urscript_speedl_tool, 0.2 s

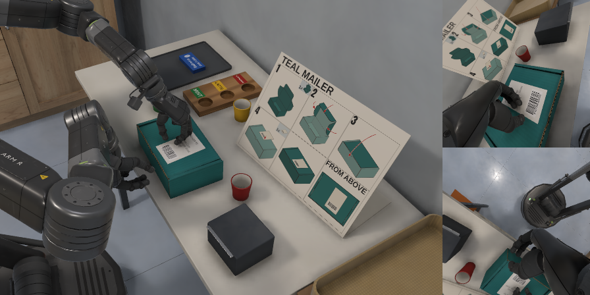R -167 824 749, 71 57 41, -50 82 -28, 16, tips 15 32 125, 24 62 126, 6 62 125, -10 40 66, -22 39 60. L -123 883 941, -15 99 2, -98 -15 14, 18, tips 15 -30 125, 24 -62 125, 6 -64 125, -10 -40 66, -21 -39 60. Base. Camera 974, 1 70 72, 100 -1 0

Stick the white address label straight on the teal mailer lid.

speedl(in_tool([0.004, 0.000, -0.003, 0.00, 0.00, 0.00]), a=5) # right
rq_move(213) # right
set_thumb([0.000, 0.000, 0.000]) # right
set_index([0.000, 0.000, 0.000]) # right
set_middle([0.000, 0.000, 0.000]) # right
set_ring([0.000, 0.000, 0.000]) # right
set_little([0.000, 0.000, 0.000]) # right
speedl(in_tool([0.007, 0.005, 0.000, 0.00, 0.00, 0.00]), a=5) # left
rq_move(205) # left
set_thumb([0.000, 0.000, 0.000]) # left
set_index([0.000, 0.000, 0.000]) # left
set_middle([0.000, 0.000, 0.000]) # left
set_ring([0.000, 0.000, 0.000]) # left
set_little([0.000, 0.000, 0.000]) # left
set_base([0.000, 0.000, 0.00])
